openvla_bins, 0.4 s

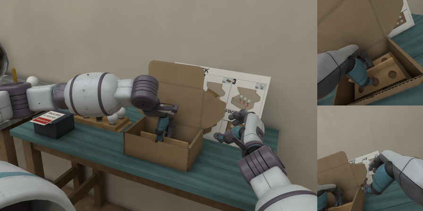R 215 69 874, -41 6 91, 70 -62 35, 60, tips 21 18 153, 30 98 155, 6 98 154. L 17 126 1027, -2 92 39, -37 36 -86, 37, tips 21 -29 153, 34 -86 154, 9 -86 154. Base. Camera 561, 3 -92 -38

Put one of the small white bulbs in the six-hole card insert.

128 128 128 128 128 128 128 128 128 128 128 128 128 128 128 128 128 123 126 128 128 128 91 128 128 128 128 128 128 128 128 128 128 128 128
